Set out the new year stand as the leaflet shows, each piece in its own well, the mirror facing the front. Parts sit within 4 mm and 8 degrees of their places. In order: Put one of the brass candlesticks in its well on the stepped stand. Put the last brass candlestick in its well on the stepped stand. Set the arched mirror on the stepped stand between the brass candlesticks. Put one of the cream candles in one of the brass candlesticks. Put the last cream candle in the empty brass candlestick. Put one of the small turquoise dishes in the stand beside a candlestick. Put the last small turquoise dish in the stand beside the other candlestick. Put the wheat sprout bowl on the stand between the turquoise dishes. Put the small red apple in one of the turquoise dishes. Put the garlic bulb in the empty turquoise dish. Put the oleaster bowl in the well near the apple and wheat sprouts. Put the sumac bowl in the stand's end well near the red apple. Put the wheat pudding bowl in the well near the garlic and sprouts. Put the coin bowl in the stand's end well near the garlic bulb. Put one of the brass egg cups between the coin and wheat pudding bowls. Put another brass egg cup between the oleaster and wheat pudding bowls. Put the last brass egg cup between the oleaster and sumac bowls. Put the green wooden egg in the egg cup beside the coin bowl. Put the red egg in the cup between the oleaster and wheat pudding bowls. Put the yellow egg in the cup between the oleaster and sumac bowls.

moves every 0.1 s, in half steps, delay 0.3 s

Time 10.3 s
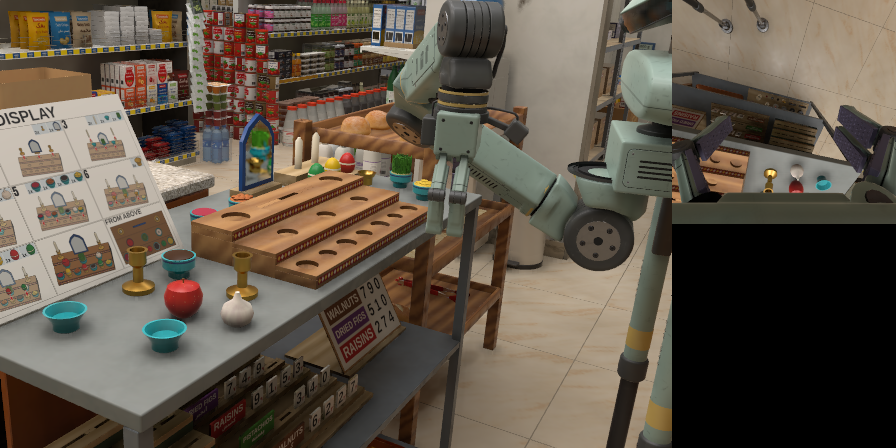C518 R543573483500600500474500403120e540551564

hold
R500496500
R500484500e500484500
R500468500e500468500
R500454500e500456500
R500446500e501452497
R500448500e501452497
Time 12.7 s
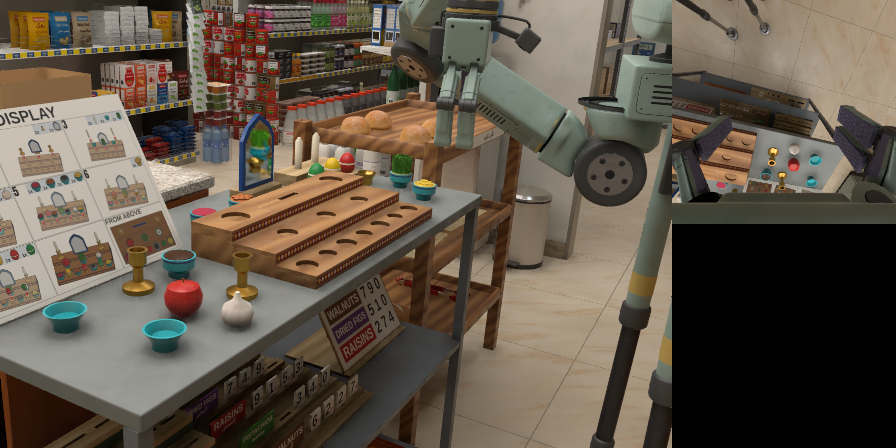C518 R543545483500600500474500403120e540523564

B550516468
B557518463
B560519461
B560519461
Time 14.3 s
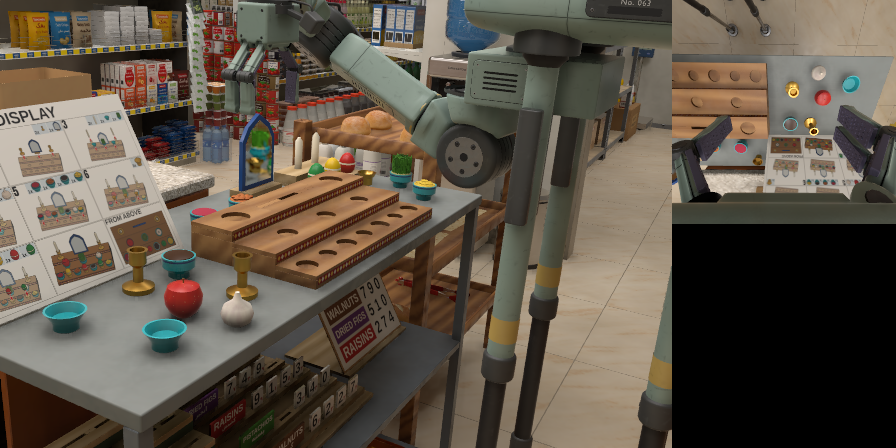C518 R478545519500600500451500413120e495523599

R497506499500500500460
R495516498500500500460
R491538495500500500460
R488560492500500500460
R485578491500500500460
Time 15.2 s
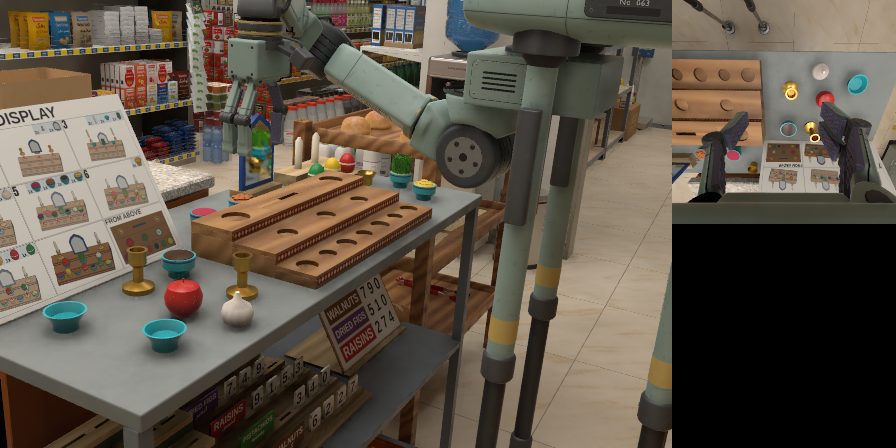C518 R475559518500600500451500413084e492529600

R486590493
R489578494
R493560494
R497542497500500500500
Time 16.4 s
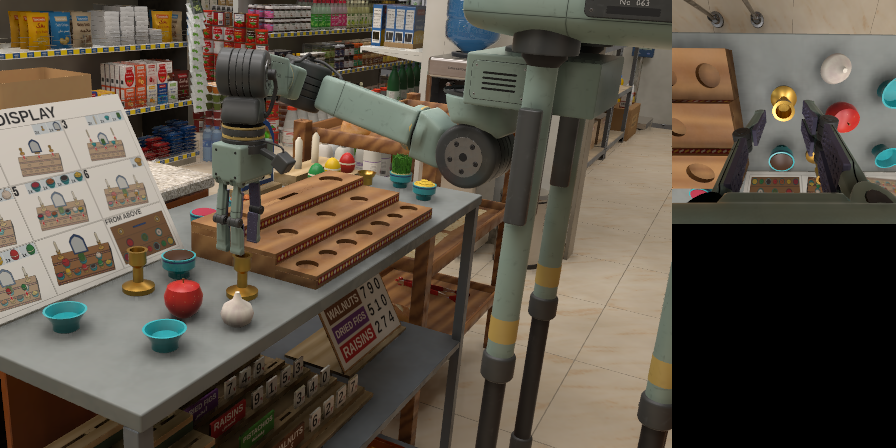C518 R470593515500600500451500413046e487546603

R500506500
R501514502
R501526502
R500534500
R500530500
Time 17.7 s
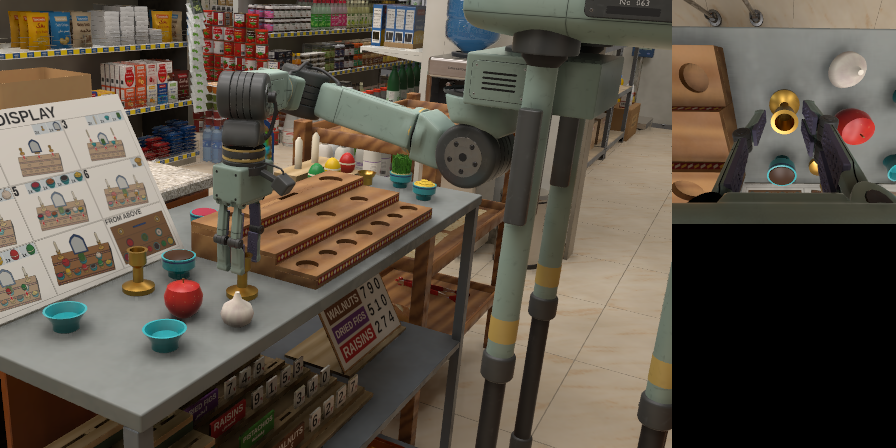C518 R470601515500600500451500413046e486550604

hold
hold
hold
hold
hold
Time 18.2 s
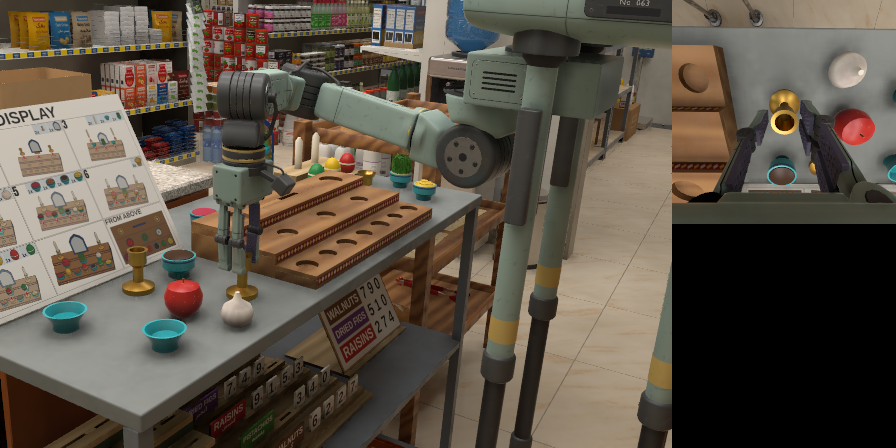C518 R470601515500600500451500413037e486550604

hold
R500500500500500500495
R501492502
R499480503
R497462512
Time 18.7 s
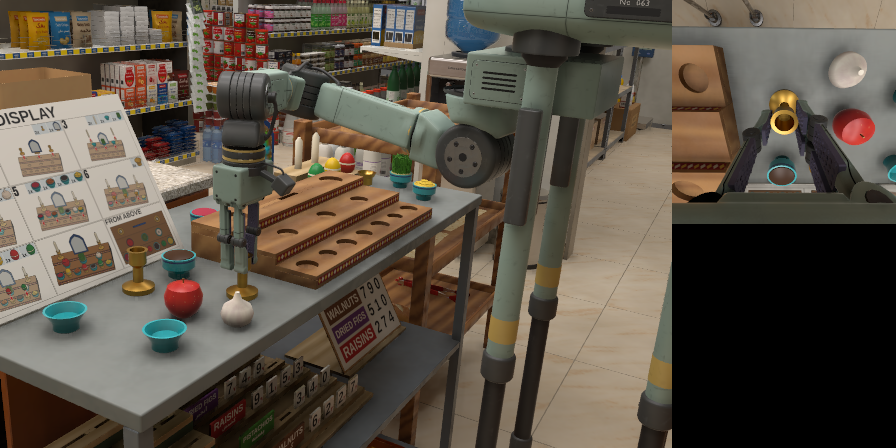C518 R470601515500600500451500413030e486550604

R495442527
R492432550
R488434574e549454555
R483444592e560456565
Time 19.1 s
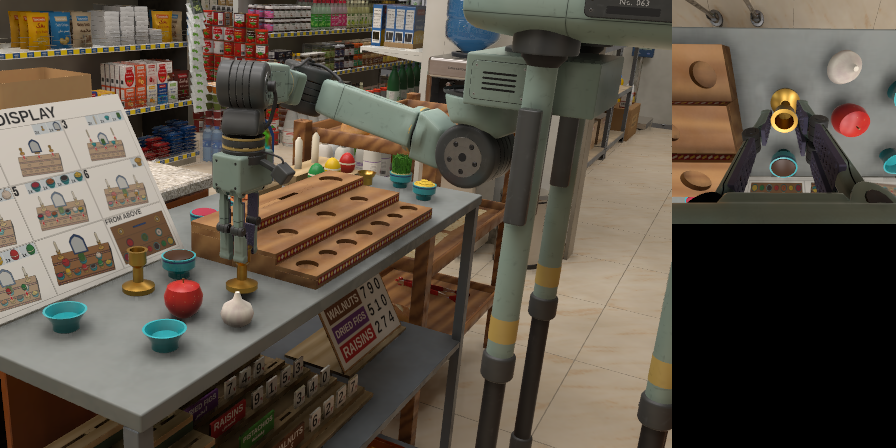C518 R470596517500600500451500413031e487549604

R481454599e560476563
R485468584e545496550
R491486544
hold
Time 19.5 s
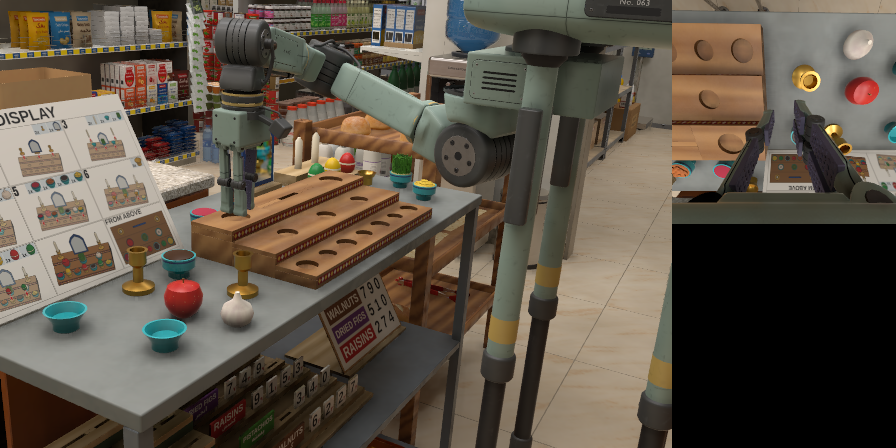C518 R467583533499600500451499413025e496540615

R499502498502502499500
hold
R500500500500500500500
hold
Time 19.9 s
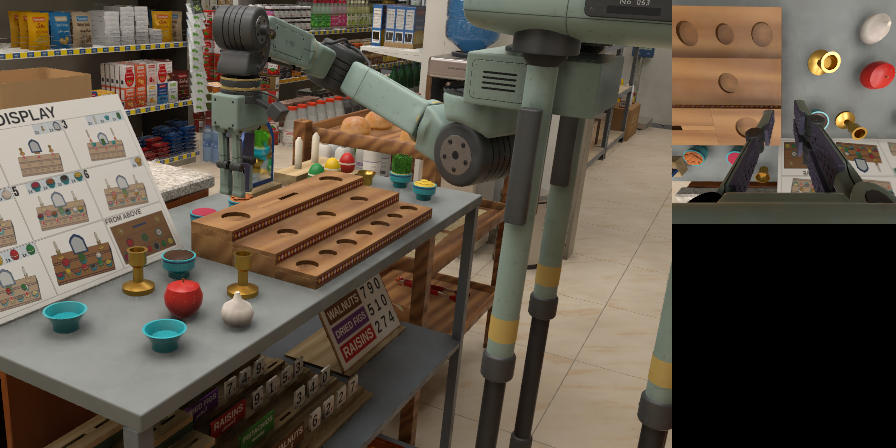C518 R465580541500600500451500413025e502540621

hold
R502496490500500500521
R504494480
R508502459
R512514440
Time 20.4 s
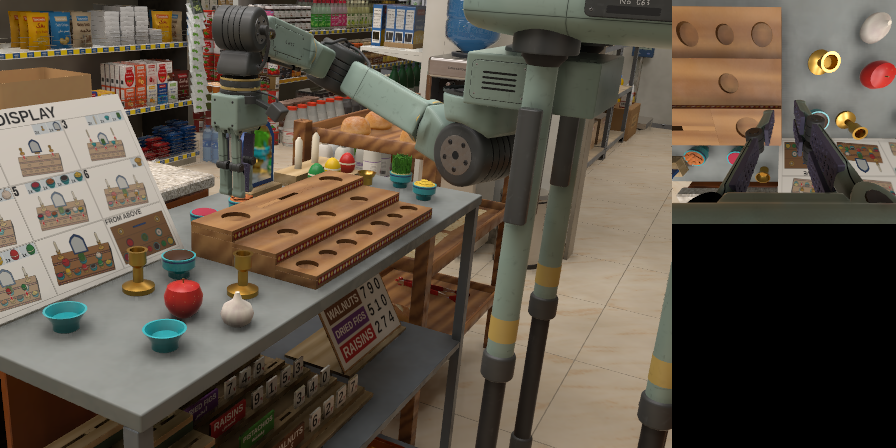C518 R465580541500600500451500413025e502540621

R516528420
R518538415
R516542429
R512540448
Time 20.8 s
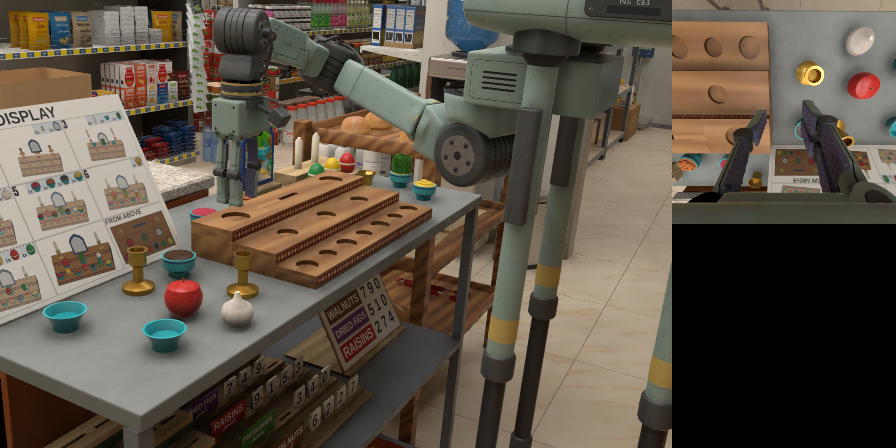C518 R467581531500600500451500413046e498539616

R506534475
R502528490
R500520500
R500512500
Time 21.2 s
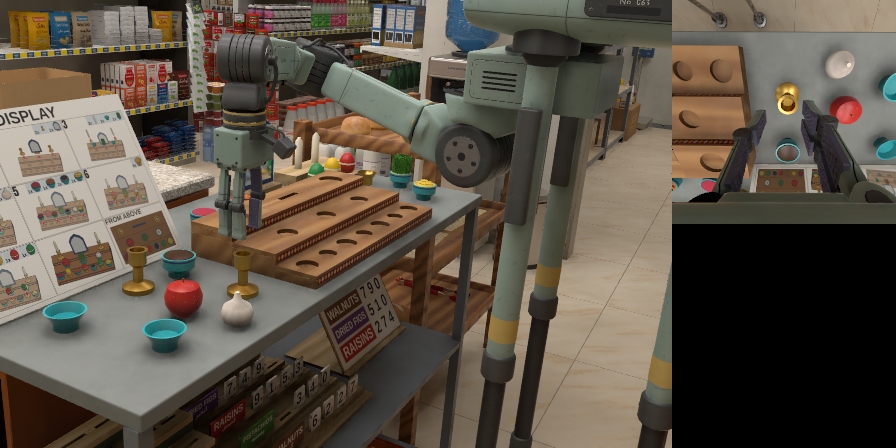C518 R470590518500600500451500413046e491539606

hold
hold
hold
R497506499
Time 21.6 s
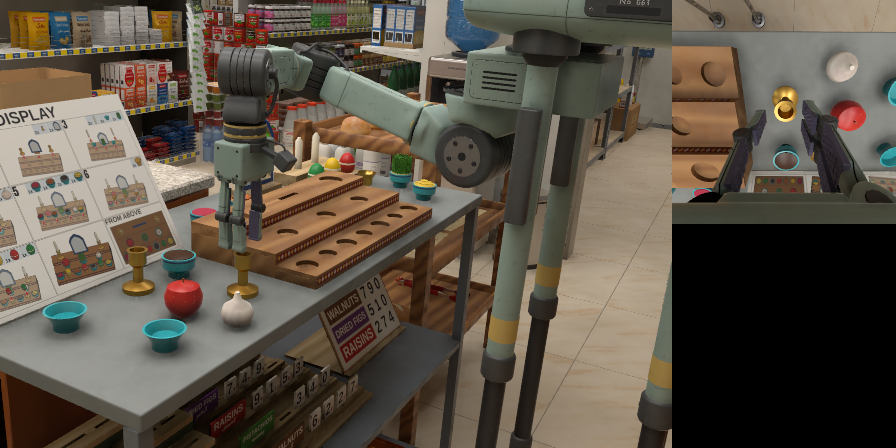C518 R470593517500600500451500413046e490541605

R497516499
R497526499
R500532500
R500528500
R500520500
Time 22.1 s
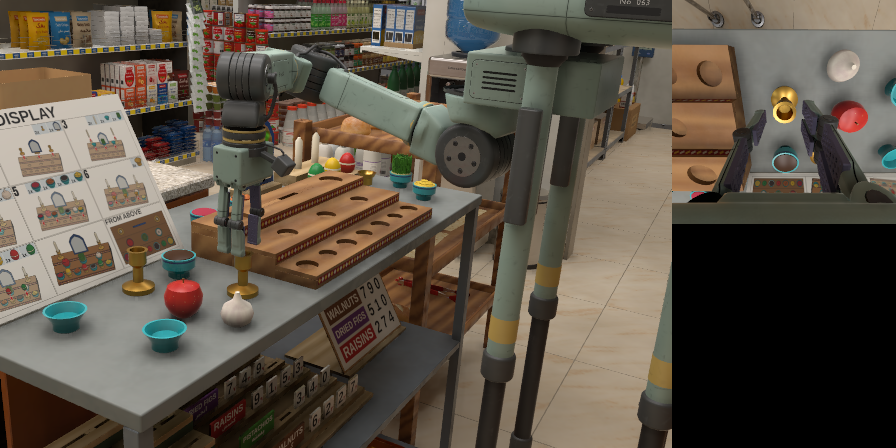C518 R470596517500600500451500413046e489542605

R500510500
R500506500
R500504500
hold
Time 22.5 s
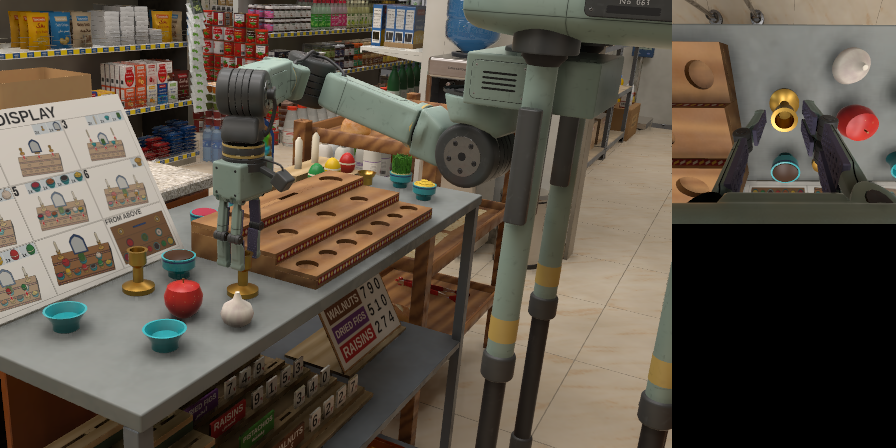C518 R470601517500600500451500413046e489545605

hold
hold
R500500500500500500479
hold
hold
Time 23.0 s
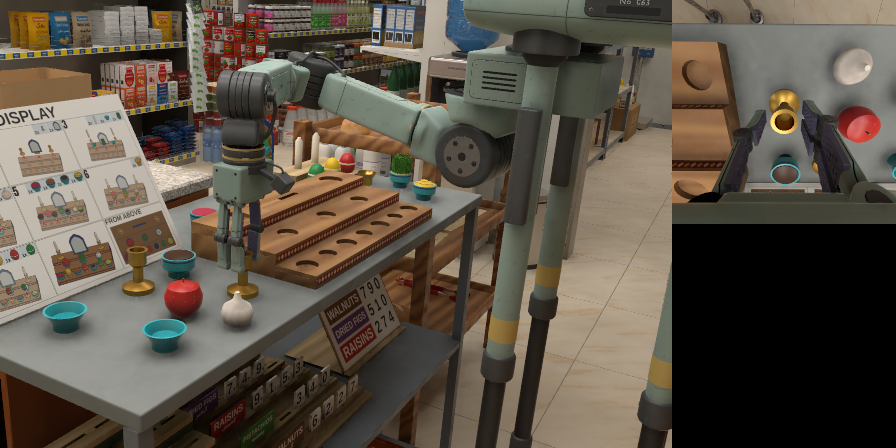C518 R470601517500600500451500413046e489545606

hold
hold
hold
hold
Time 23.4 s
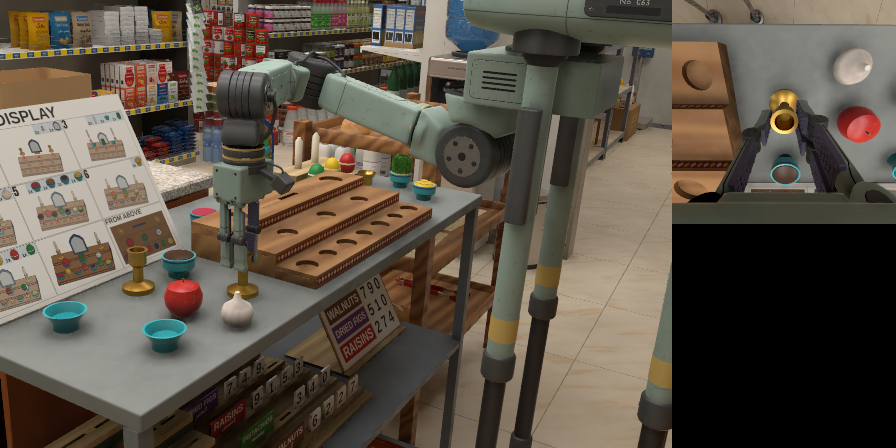C518 R470601517500600500451500413030e489545606

hold
R498494501
R499482503
R499462512
R496442526
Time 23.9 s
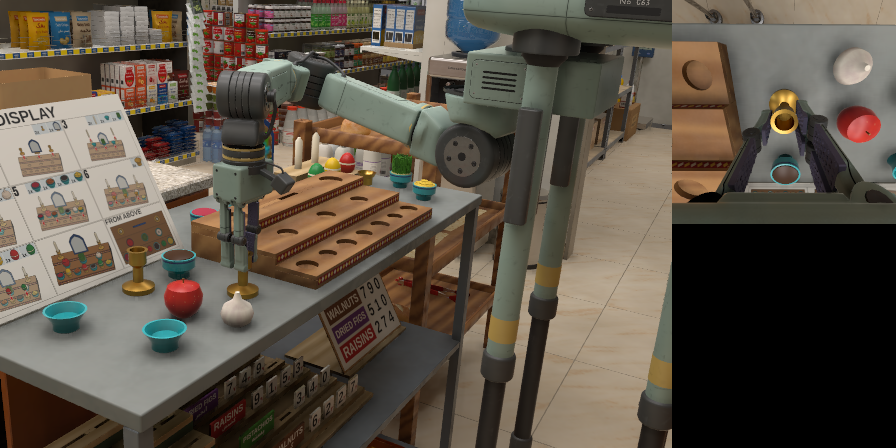C518 R470601517500600500451500413030e489545605

R490432546
R488434569
R484442586
R481450597
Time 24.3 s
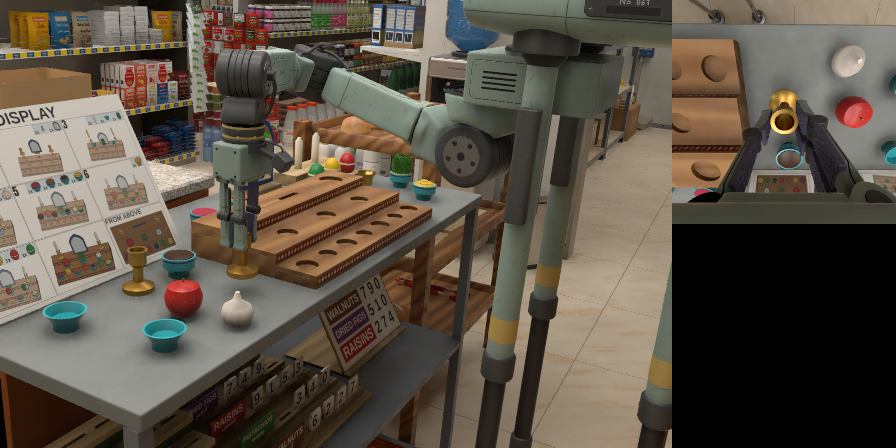C518 R469592521500600500451500413030e491542607

R480458601
R481466603e560488554
R481474599e565474547
R482482594e559484541
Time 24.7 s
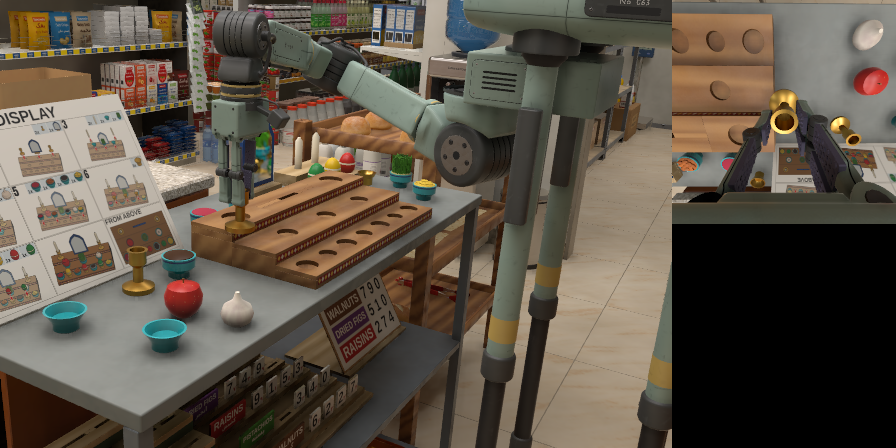C518 R465581540500600499451499413030e500540619

R485498577
R489516553
R494526529
R499526512
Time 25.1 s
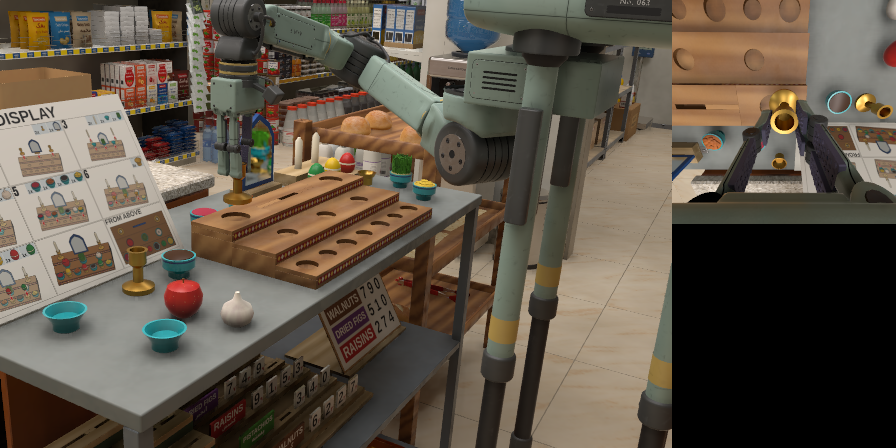C518 R462576560500600499451499413030e513537629

R501522502
R499514498
R499508498
R500502500
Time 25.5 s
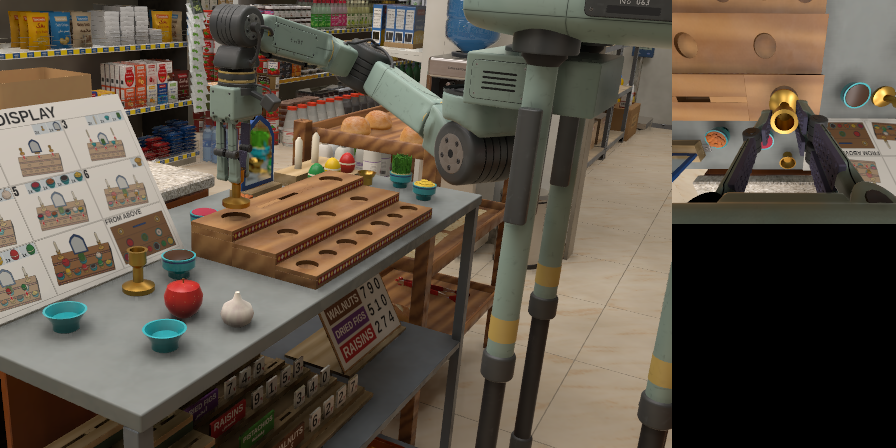C518 R461581566500600500451500413030e517541633

hold
hold
hold
R500510500
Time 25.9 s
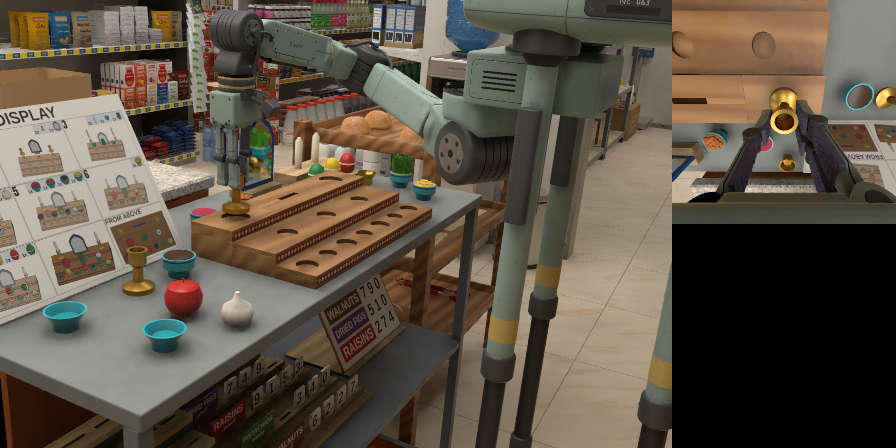C518 R461582566500600500451500413030e517542634

R499520503
R499520503
R500514500
R502510499
R500506500
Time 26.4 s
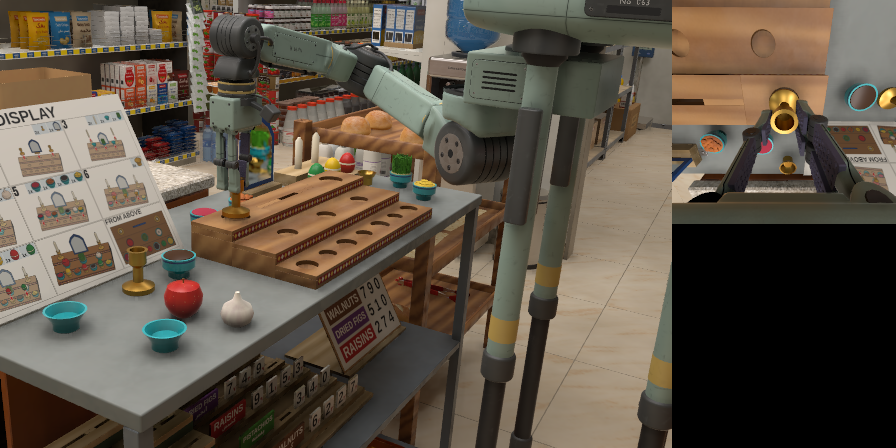C518 R460585566500600500451500413030e517543634

hold
R500500500
hold
hold
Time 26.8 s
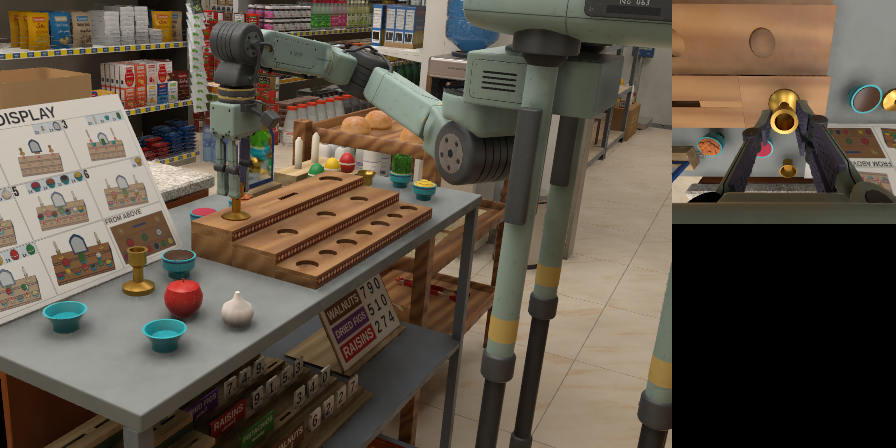C518 R460587566500600500451500413030e517544634

R500500500500500500516
hold
hold
hold
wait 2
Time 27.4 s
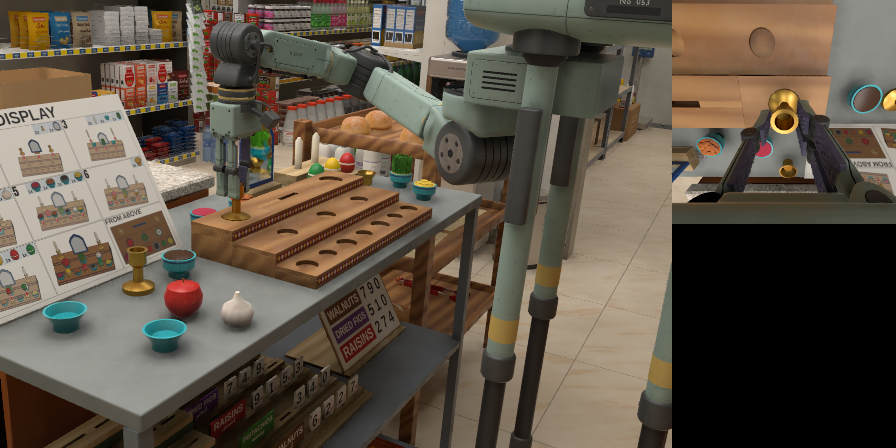C518 R460587566500600500451500413036e517544635

R500498500
R500488500
R499474498
R493456490
R488444479
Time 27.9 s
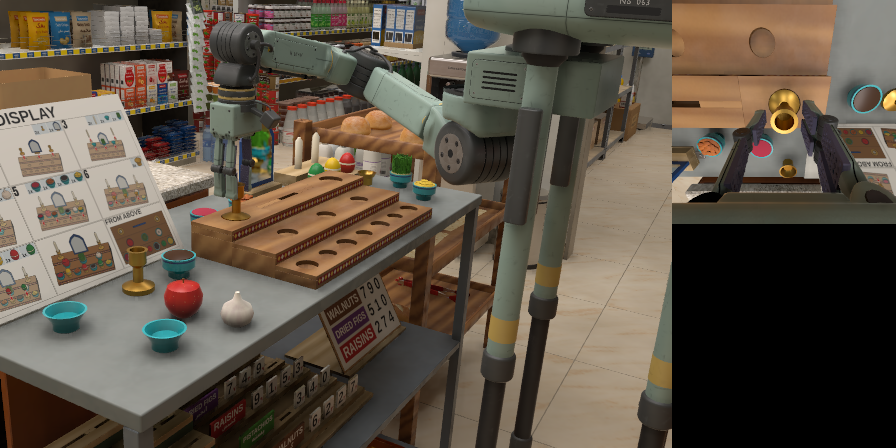C518 R460587566500600500451500413046e517544635

R478448462
R469462446
R456482428
R448502416
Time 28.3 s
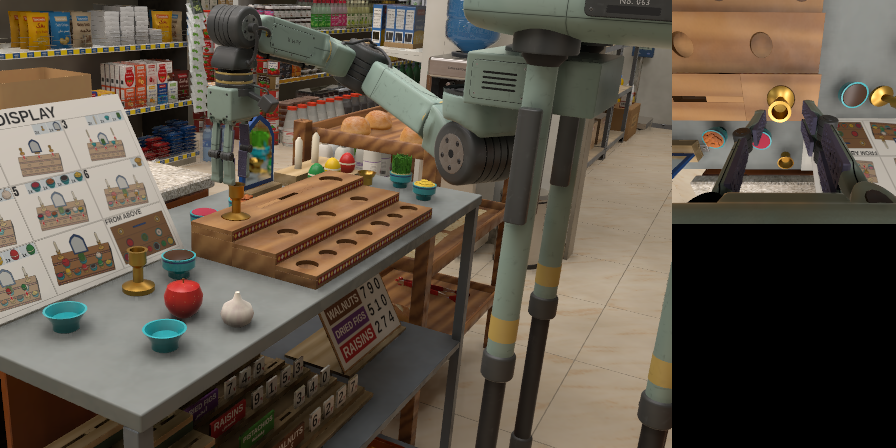C518 R459579564500600500451500413046e515540632

R445518409
R445528409
R446534410
R446538410
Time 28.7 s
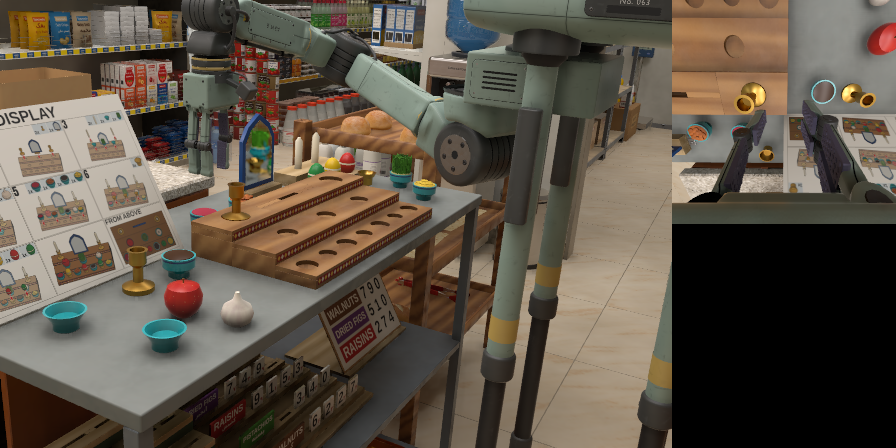C518 R451574550501600500451500413046e503535620

R448540416
R449540418
R459540429
R470540448
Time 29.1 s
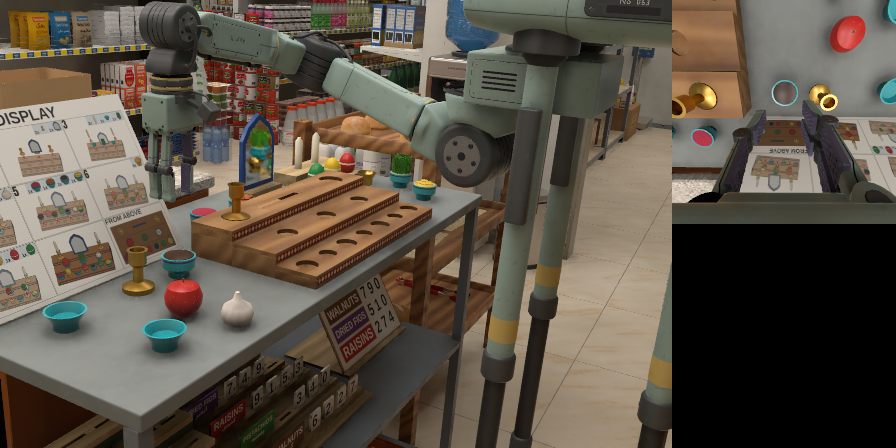C518 R439581531501600500451501413046e490537603

R484534474
R494528492
R498520501
R498512501
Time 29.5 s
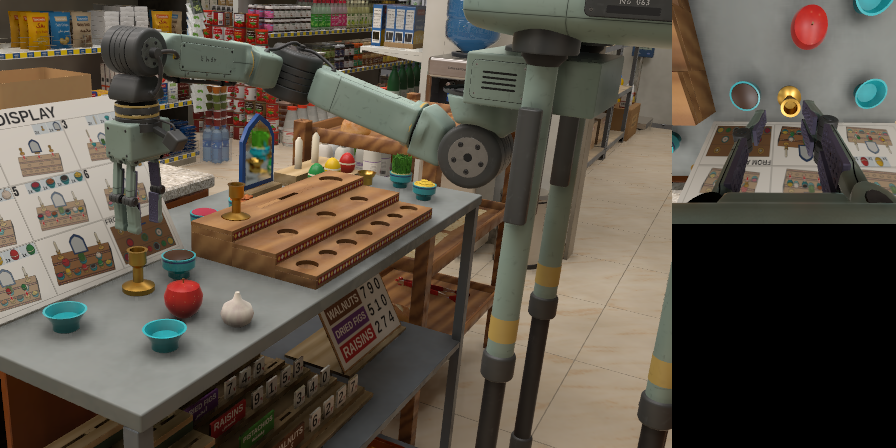C518 R431589516501600500451501413046e482541589

hold
R502502499
hold
R500500500
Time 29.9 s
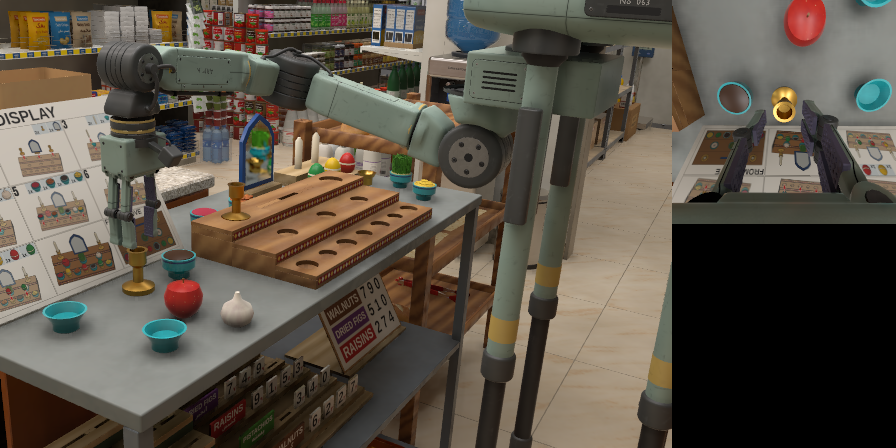C518 R430593515500600500451500413046e481543588

hold
R498506501
R497514503
R499526503
R501534502
